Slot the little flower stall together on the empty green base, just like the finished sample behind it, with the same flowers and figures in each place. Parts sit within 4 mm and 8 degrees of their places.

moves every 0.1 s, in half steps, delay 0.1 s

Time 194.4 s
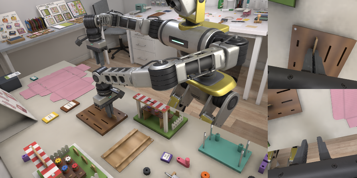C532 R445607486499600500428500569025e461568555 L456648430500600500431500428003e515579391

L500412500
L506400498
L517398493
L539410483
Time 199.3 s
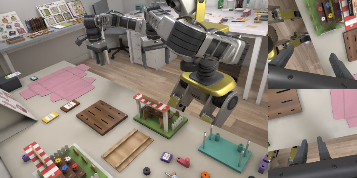C532 R445607486499600500428500569025e461568555 L514599451500600500402500480091e529547380

hold
hold
hold
hold
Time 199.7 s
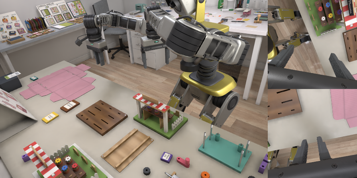C532 R445607486499600500428500569025e461568555 L514599451500600500402500480091e529546381

hold
hold
hold
hold
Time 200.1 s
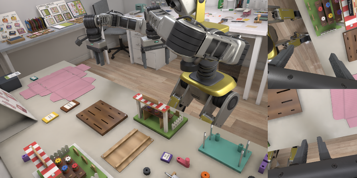C532 R445607486499600500428500569025e461568555 L514599451500600500402500480091e529546380

done
